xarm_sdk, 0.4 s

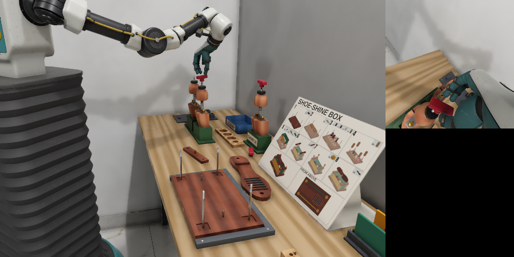R 574 -387 321, 0 0 -100, 36 93 0, 29, tips 15 25 124, 24 69 126, 6 68 126, -10 40 66, -21 39 60. Base. Camera -636 -1089 536, 80 50 -33, 53 -85 -1
arm.set_servo_cartesian([573.7, -386.8, 320.8, 179.9, -0.3, 158.9])
arm.set_gripper_position(252)
arm.move_thumb(14.7, 24.9, 124.2)
arm.move_index(24.0, 68.7, 125.8)
arm.move_middle(6.3, 68.1, 125.6)
arm.move_ring(-9.8, 40.3, 65.7)
arm.move_little(-21.5, 39.4, 59.5)
base.move(0.0, 0.0, 0.0)

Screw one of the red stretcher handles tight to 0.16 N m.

arm.set_servo_cartesian([574.4, -386.5, 306.2, 179.8, -0.3, 167.0])
arm.set_gripper_position(159)
arm.move_thumb(14.7, 29.9, 124.2)
arm.move_index(24.0, 61.7, 125.8)
arm.move_middle(6.3, 62.1, 125.6)
arm.move_ring(-9.9, 40.0, 65.6)
arm.move_little(-21.3, 39.4, 59.6)
base.move(-0.2, 0.0, 0.0)
